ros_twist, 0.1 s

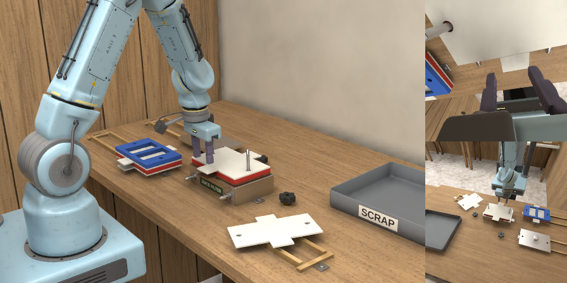R 447 91 103, 1 0 -100, 1 -100 0, 44. Base. Camera -273 -1059 634, 52 78 -35, 82 -57 -5

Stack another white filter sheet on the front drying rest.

twist: {linear: {x: 0.000, y: -0.005, z: -0.001}, angular: {x: 0.00, y: 0.00, z: 0.00}}
gripper: {position: 0.044}
cmd_vel: {linear: {x: 0.000, y: 0.000}, angular: {z: 0.00}}
